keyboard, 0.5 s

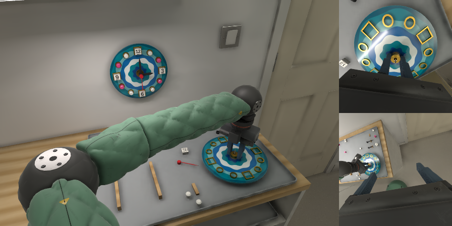R 539 232 586, -26 93 28, 94 17 30, 110. L 212 536 538, 0 100 0, 78 0 -62, 25. Camera 583, -1 57 82, 100 2 0

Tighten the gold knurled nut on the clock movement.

L> q14 z15
